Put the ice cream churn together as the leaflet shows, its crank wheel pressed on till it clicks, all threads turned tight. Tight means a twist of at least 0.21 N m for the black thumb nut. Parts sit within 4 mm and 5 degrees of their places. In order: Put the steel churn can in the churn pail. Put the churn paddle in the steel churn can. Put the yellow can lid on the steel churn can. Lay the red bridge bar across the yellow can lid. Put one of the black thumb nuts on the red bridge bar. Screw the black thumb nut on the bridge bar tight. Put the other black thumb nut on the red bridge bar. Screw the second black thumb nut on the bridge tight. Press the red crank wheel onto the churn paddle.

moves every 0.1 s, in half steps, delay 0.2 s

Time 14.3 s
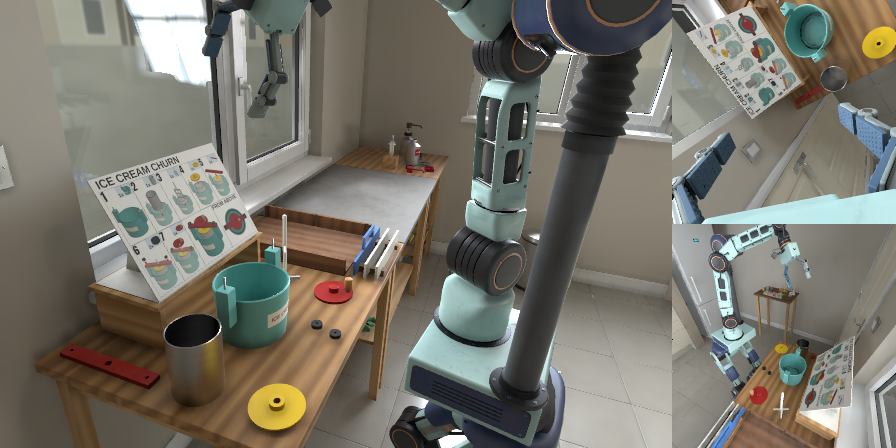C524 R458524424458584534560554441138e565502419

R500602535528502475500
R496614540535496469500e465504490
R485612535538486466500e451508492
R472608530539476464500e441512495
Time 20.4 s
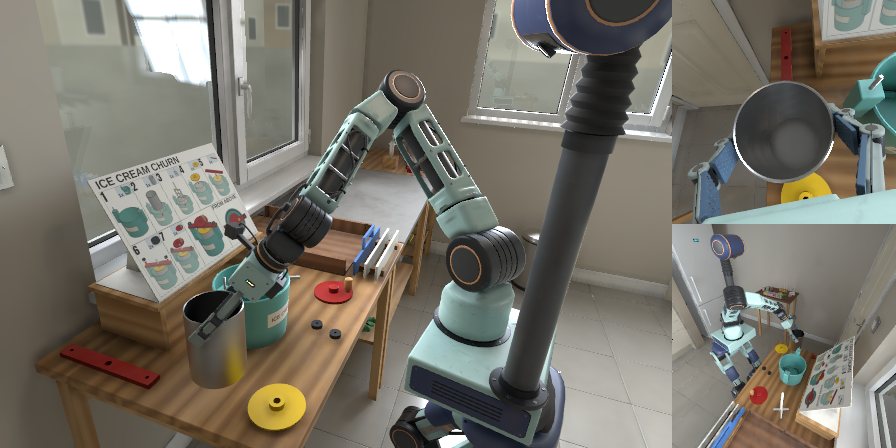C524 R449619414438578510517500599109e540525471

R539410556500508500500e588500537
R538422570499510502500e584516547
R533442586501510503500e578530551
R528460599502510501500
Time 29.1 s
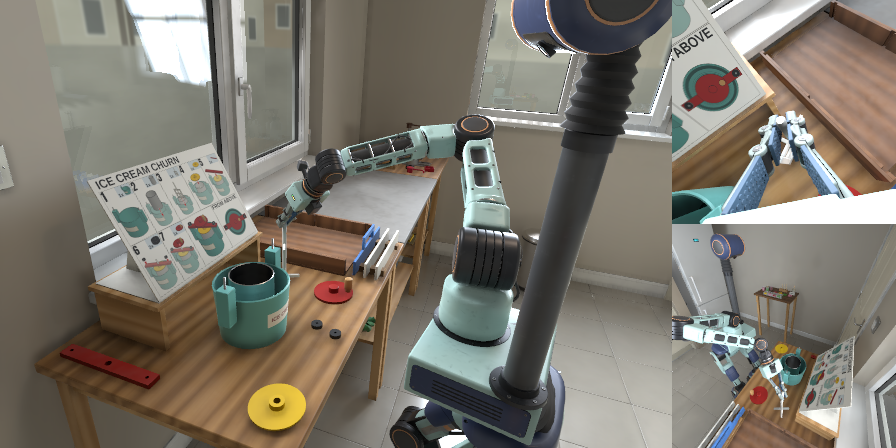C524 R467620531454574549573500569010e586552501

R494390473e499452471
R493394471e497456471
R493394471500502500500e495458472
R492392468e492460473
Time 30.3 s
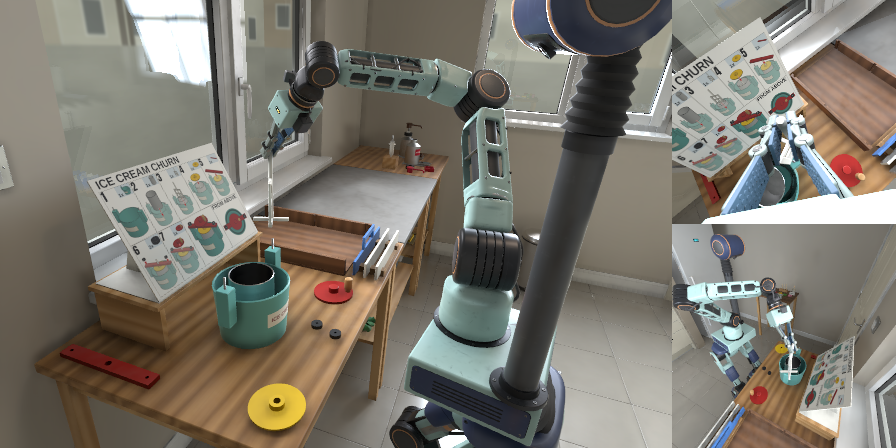C524 R460565499455574549573499568010e577525481

R480544404
R481554416
R485556433
R489550450
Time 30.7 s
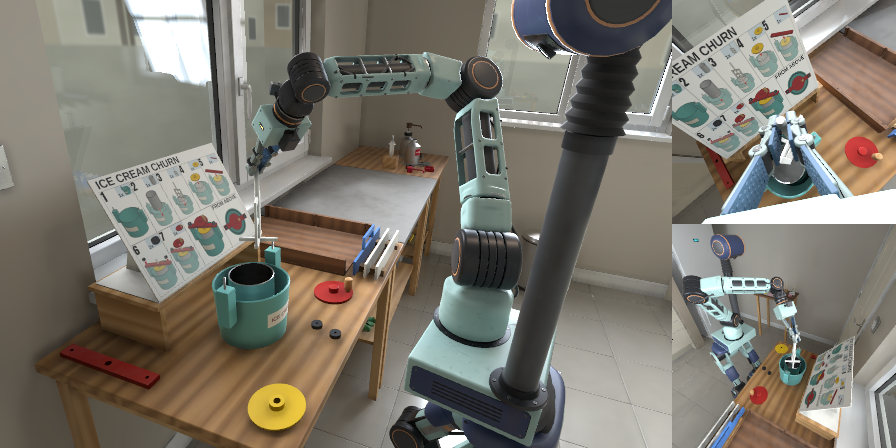C524 R456574478455574550574499567010e569520475

R494538467
R497522481
R499510491
hold
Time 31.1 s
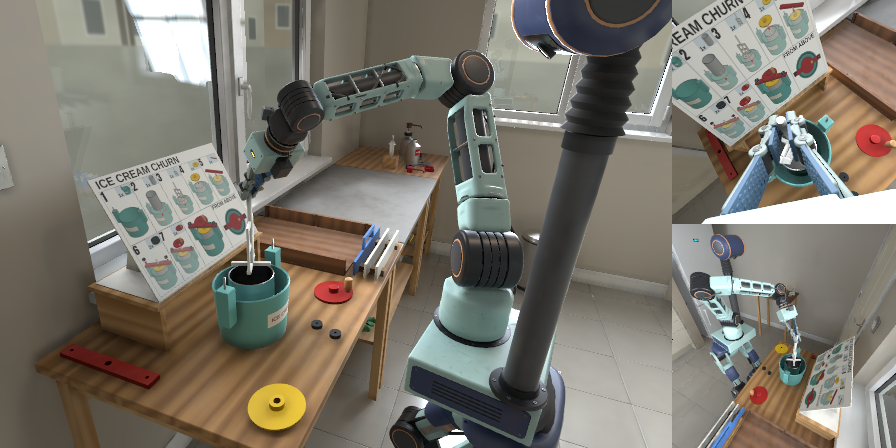C524 R454582470455574550574499567010e564518472

hold
hold
R499514502
R499532502501500498500
R497554501e482504506
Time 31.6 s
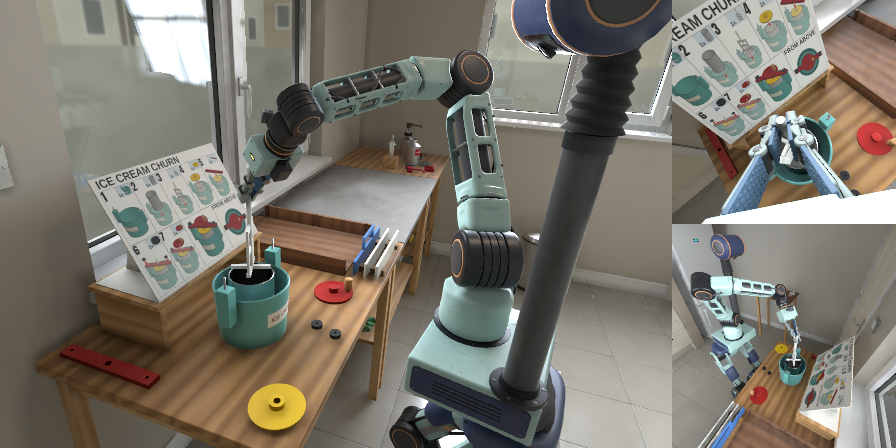C524 R454583470455574550574500567010e564518472

R498568499e479508508
R500582500e475510509
R503592499500500500500e467514510
R501590498e464518513
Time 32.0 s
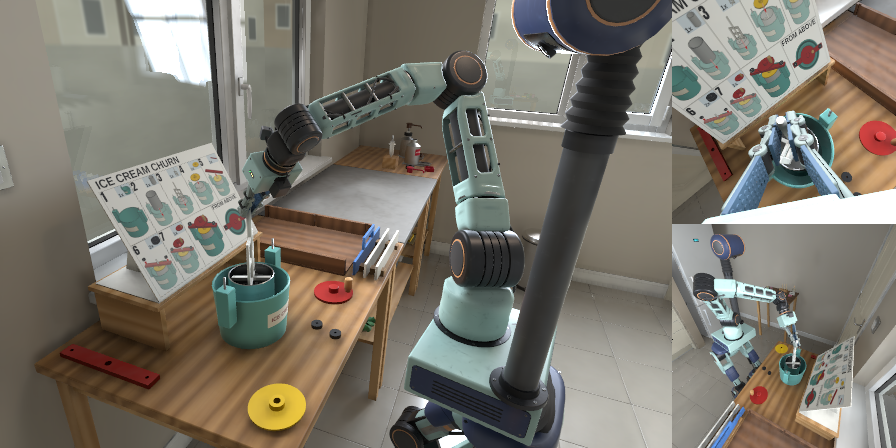C524 R454595470456574550574499567010e559519473

R500580500e463520515
R500562500e470518514
R503548499e476516511
R503534499e483514510
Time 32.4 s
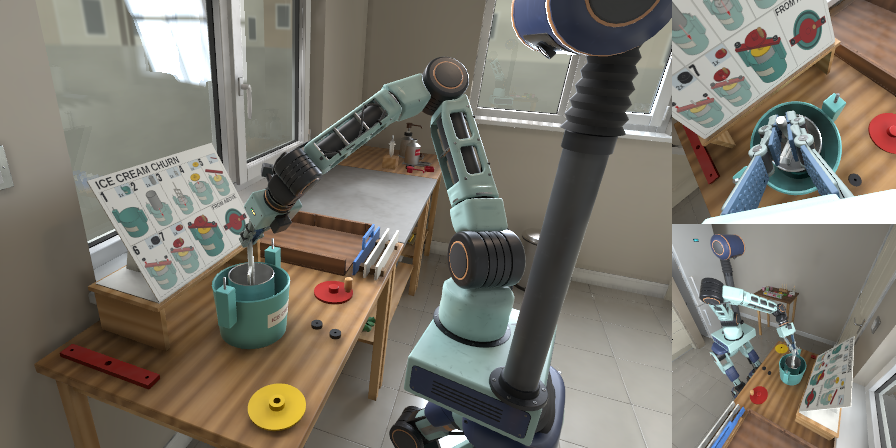C524 R454614470456574550574498567010e551523476

R500528500
R500522500
R500518500
hold
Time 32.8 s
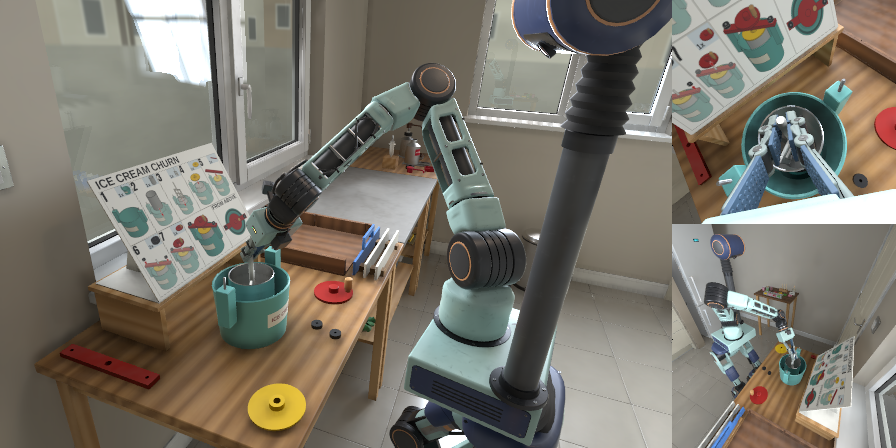C524 R454621470456574550574499567010e548526477

R500502500
hold
hold
R500502500500500500518
hold
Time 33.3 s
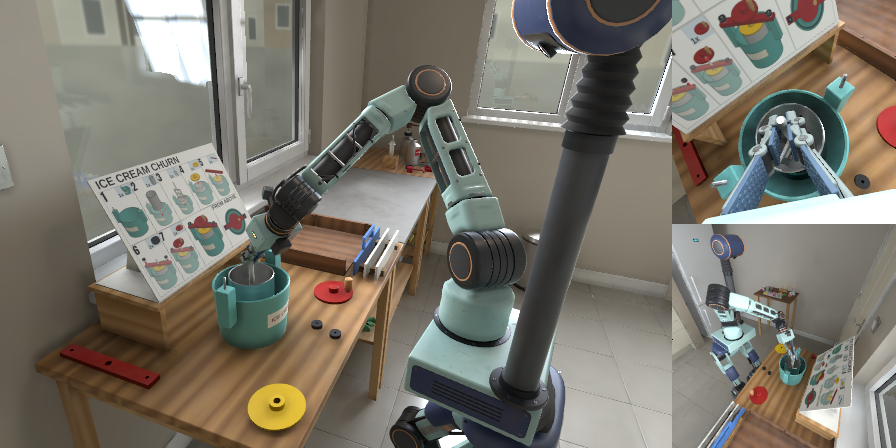C524 R454623470456574550574499567010e547526477

hold
hold
hold
hold
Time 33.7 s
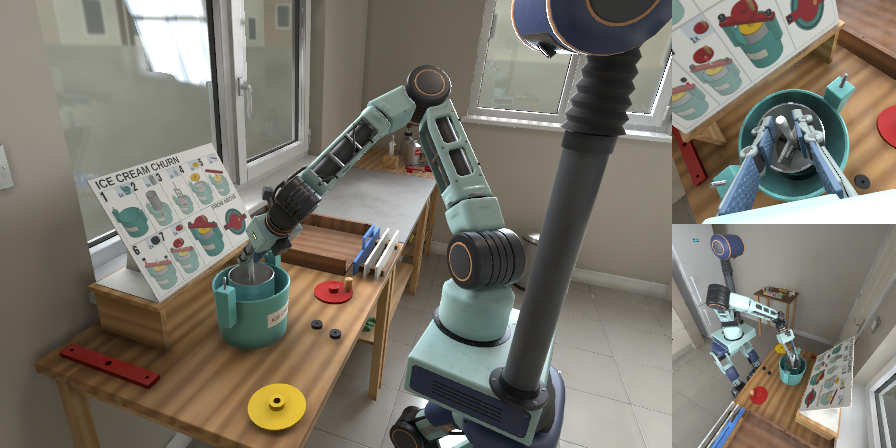C524 R454623470456574550574499567028e547526477

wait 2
R509484489
R519468476
R526470463
R528488453499498497506e510484482
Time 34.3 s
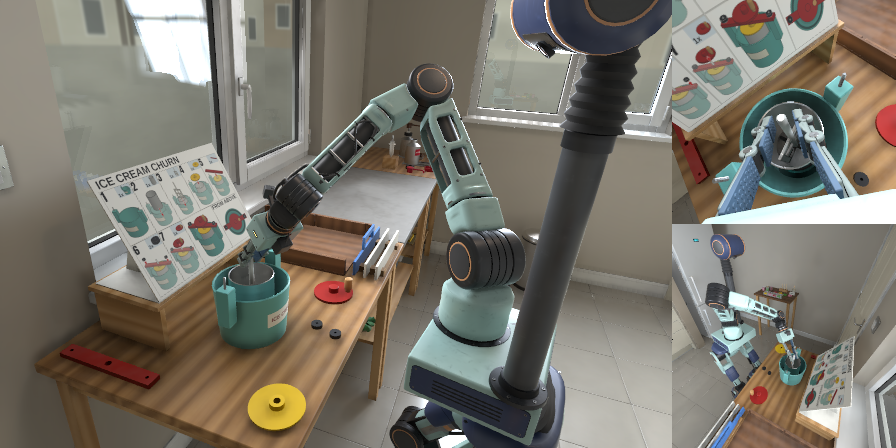C524 R456620467456574550574499567028e549524475

R528512438495496496500e490496487
R531534422493496495510e469500487
R530546415495496496500e451504482
R532548414495496496503e444508478
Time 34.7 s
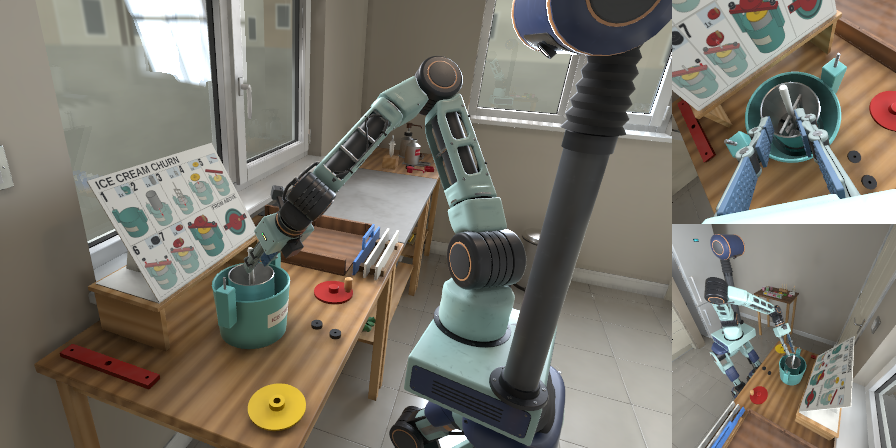C524 R462621454456576547572499569039e548522472

R534548415493496495500e442512478
R533550416494496493506e437516475
R531552416494496493500e430522470
R529550417493496495500e429524468
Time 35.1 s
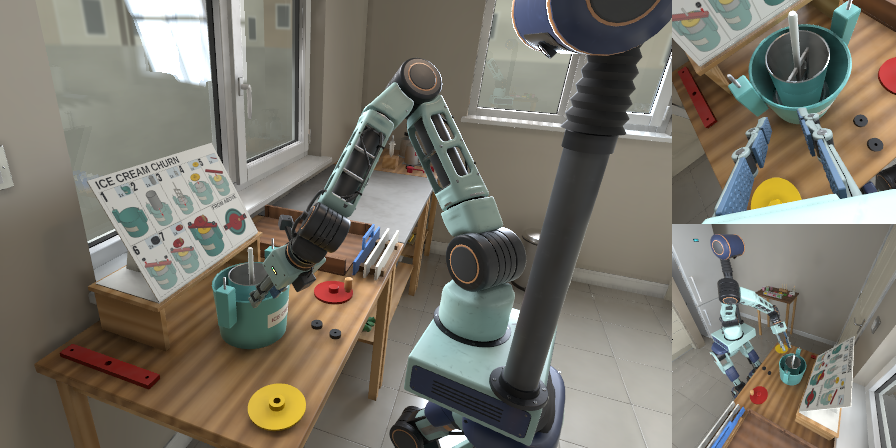C524 R469632436457579543570499571047e534524466

R531552416493494495500e426528464
R531552417493494495504e424534459
R530550419493496495500e428538454
R530548424494496493500e433538452
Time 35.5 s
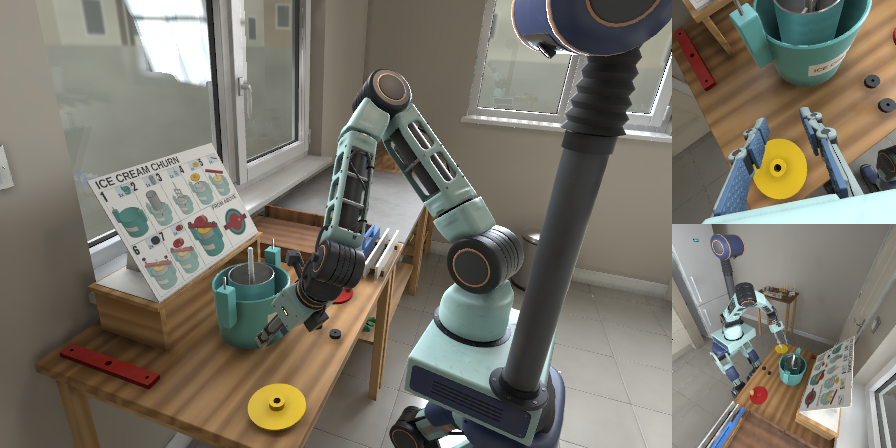C524 R476643418458582539567500574052e518530458

R525540435e444532457
R519532450495498496500
R512522466
R507514479496498498500
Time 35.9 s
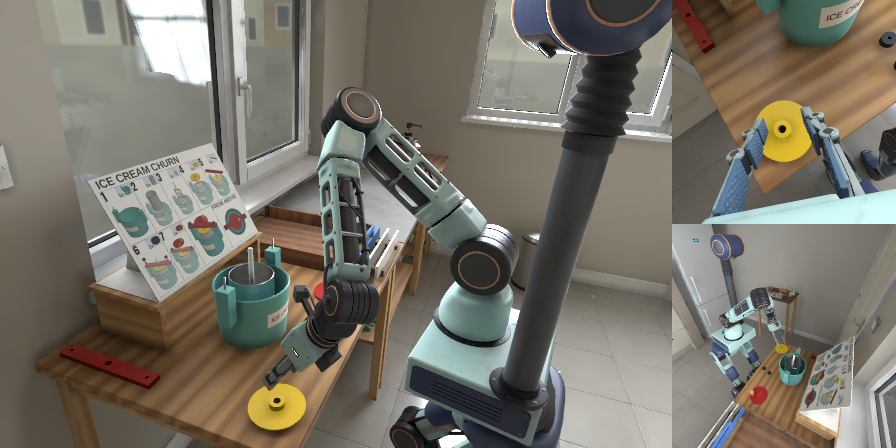C524 R481652404460585536566499575052e506538448

R504506491
R502502496
hold
hold
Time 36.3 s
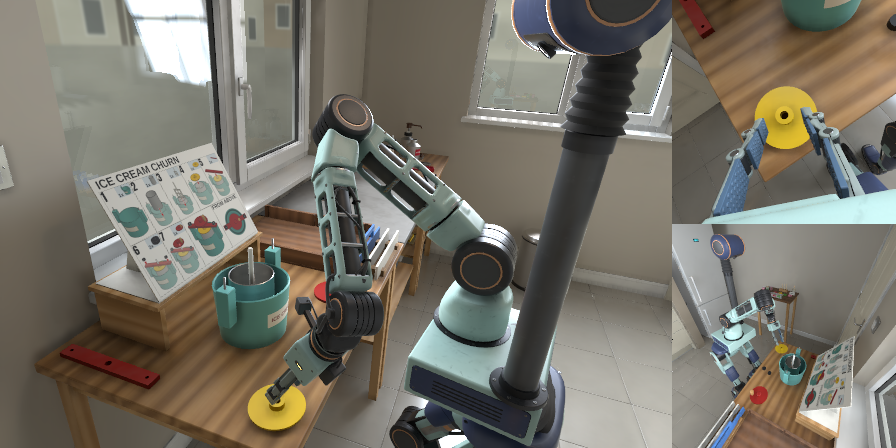C524 R483654401461585534565500576052e504539446

R491518507
R481534514
R480540516
R483538515e482532507
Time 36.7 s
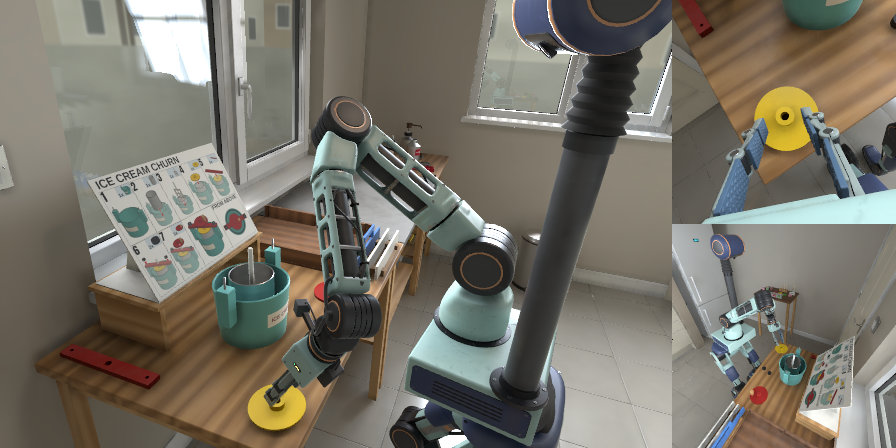C524 R480657402461585534565500576052e502541446

R486528512
R490520509
R496510505
hold
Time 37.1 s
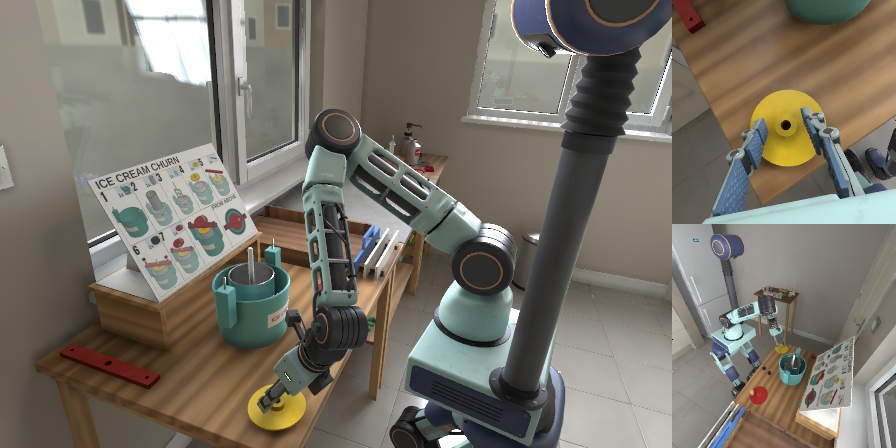C524 R477664405461585534565500576052e499547447

R500500500
R498500499500500500468
hold
hold
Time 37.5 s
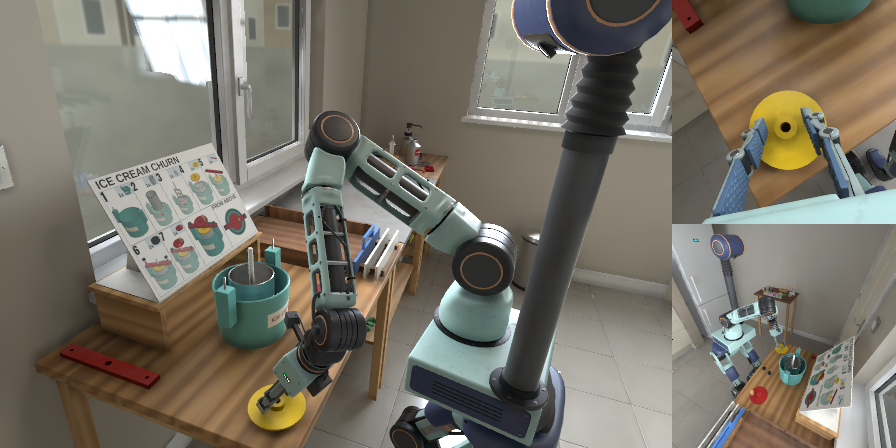C524 R477664405461585534565500576050e499547447

hold
hold
hold
hold
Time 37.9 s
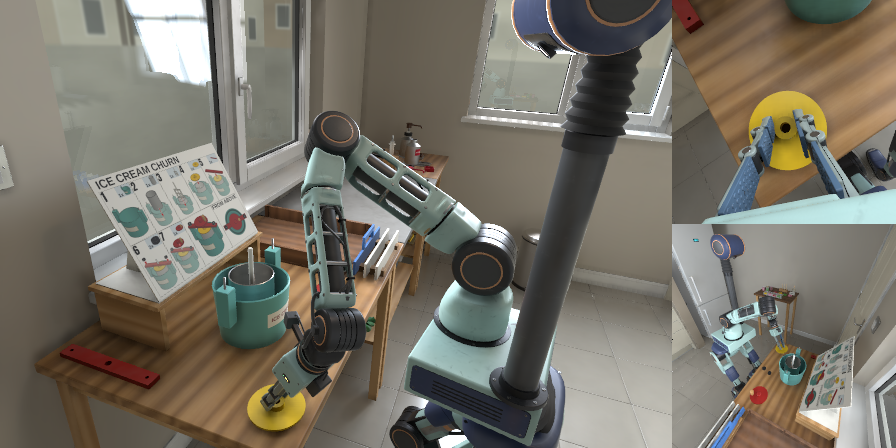C524 R477664405461586534565500576029e499547447

hold
hold
hold
R500476500
R498450504
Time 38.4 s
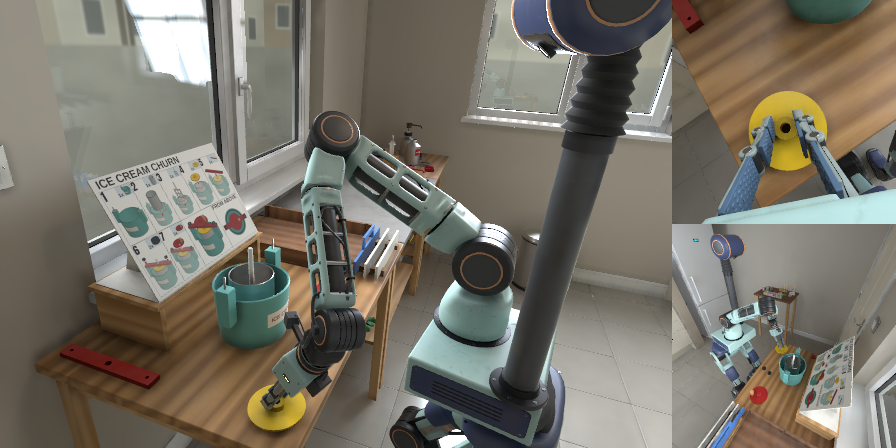C524 R477664405461586534565500576029e499547447

R494426519e556442532
R489412532500498500500e577434548
R485406546e592432554
R483412549500496500500e596440550
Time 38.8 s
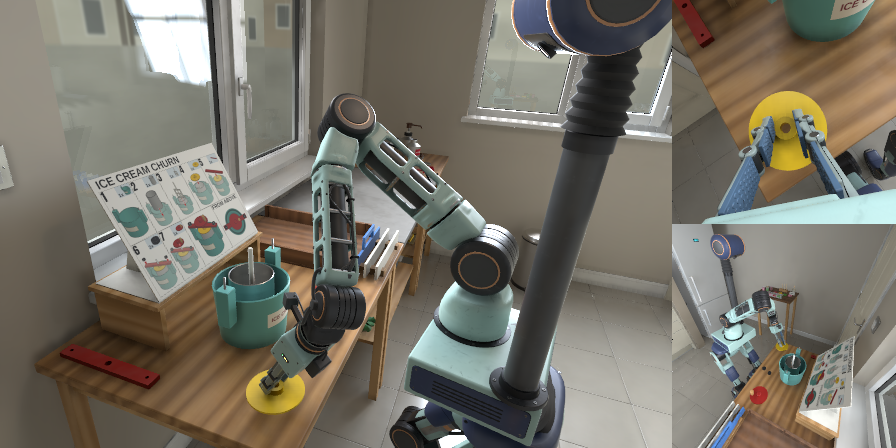C524 R476650409460586533565500576029e511535454

R481412550e597452548
R482410553502498501500e596462545
R482410553502498501500e591474543
R480412552500498500500e582486543
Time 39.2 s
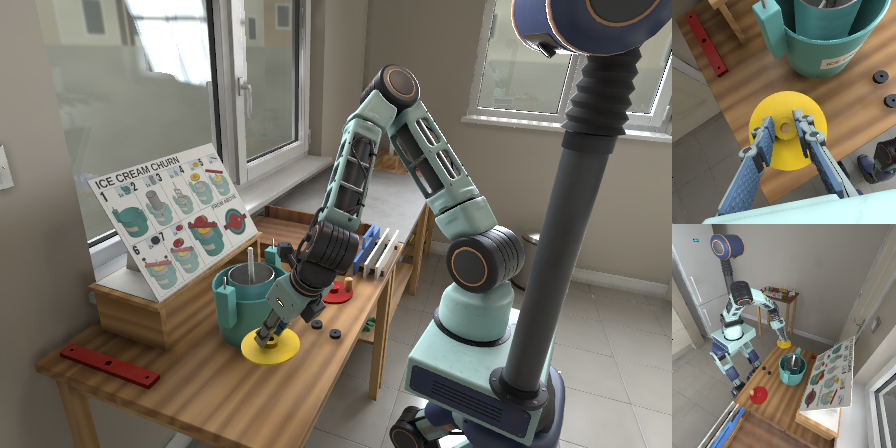C524 R472630419460586532563500578029e532524465

R479414554500496500500e572498546
R477418560e564508544
R475430570502498501500e553516544
R471442579502498501500
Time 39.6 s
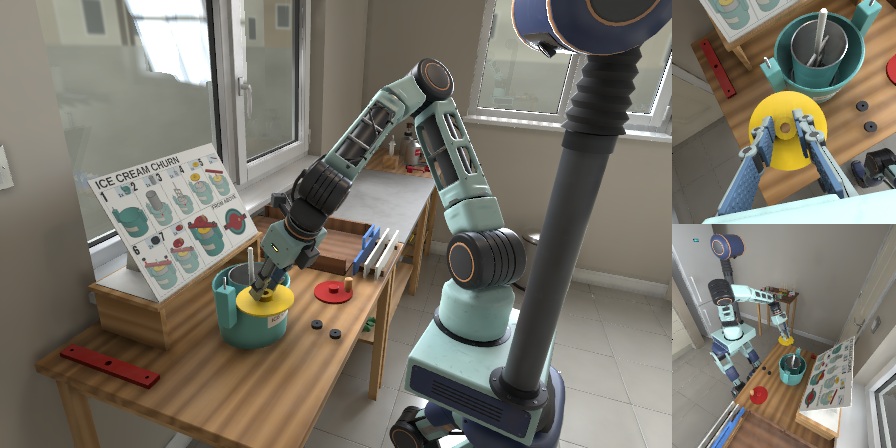C524 R468612431459586531561501579029e548524475

R467460588502496501500
R466474596
R466492596502498501500
R468504591e517534536
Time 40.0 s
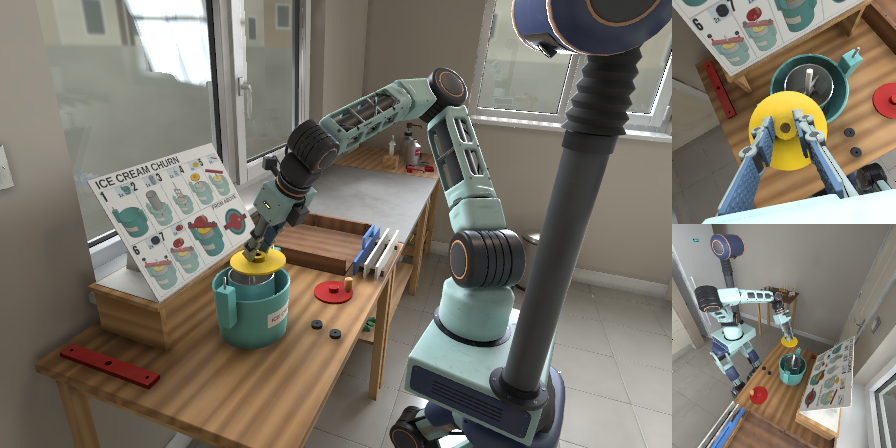C524 R461602450459586530559500581029e557529484

R472510577501498503500
R479510560
R485506541502498501500
R492504525
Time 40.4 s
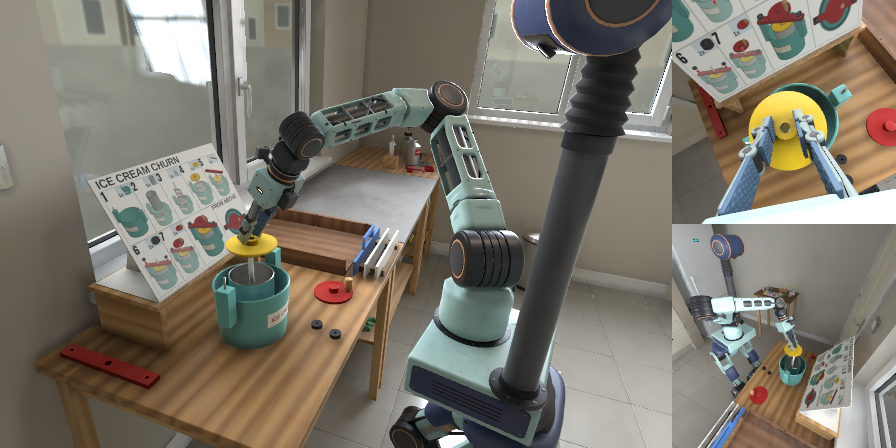C524 R455604467458586530558500582029e560535490

R496502514500500500500
hold
hold
hold
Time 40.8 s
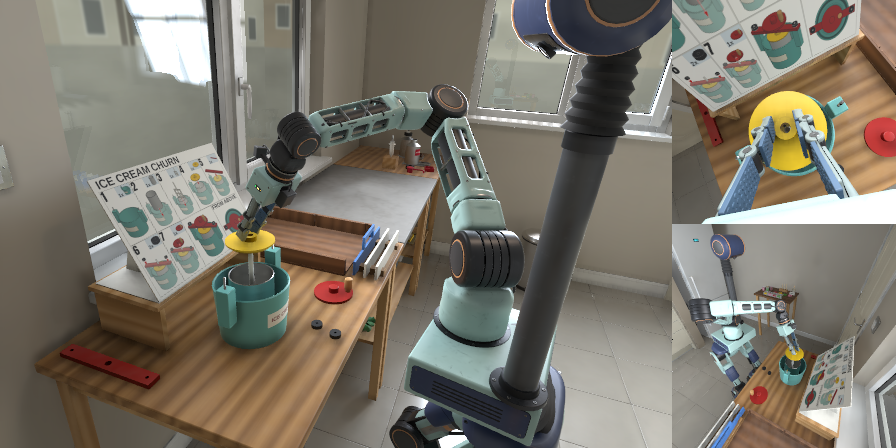C524 R454604470457586530557500582029e561536491

hold
R499508497
R499516497
R498522499
R500524500
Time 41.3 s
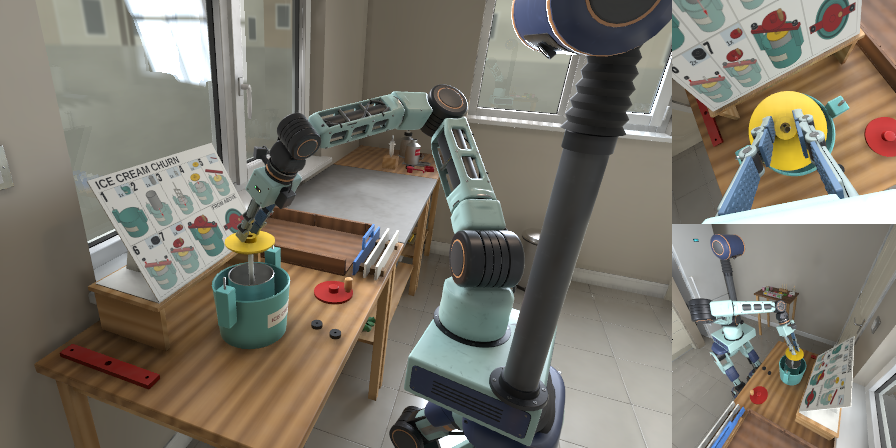C524 R454606470457585530557500582029e560537491

R502536501
R500546500e489516511
R500552500e486520512
R500548500e487516510
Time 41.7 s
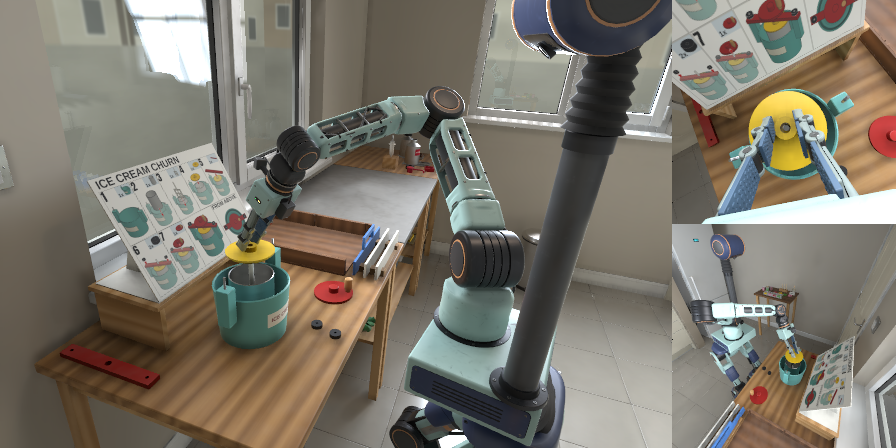C524 R454613470457585530557500582029e558539492

R501536498e491512507
R501526498
R502520501
R500518500
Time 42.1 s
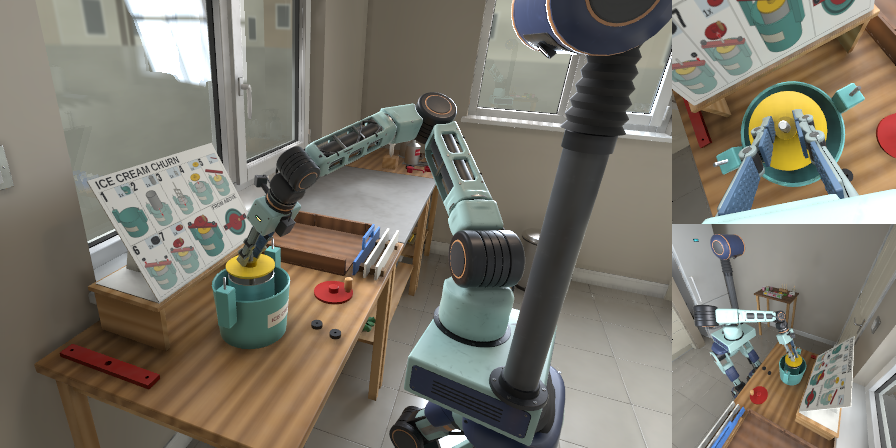C524 R454622470457585530558500582029e556542494

R500518500
R500516500
R500514500
R500516500
